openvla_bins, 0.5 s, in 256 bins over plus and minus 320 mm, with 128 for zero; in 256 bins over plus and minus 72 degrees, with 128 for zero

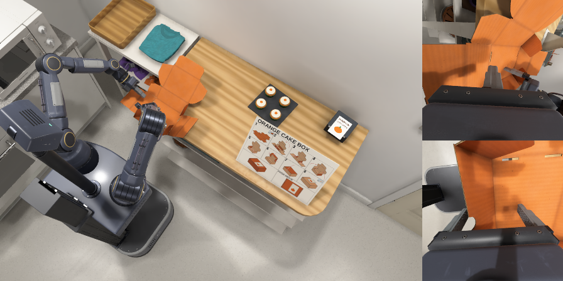R -312 -79 1825, -9 29 95, 56 -77 29, 109. L -369 -246 1849, 63 59 50, 60 3 -80, 0. Base. Camera 1671, 0 -38 -93

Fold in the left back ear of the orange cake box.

128 128 128 128 128 128 254 136 95 151 123 140 139 0 128 128 128
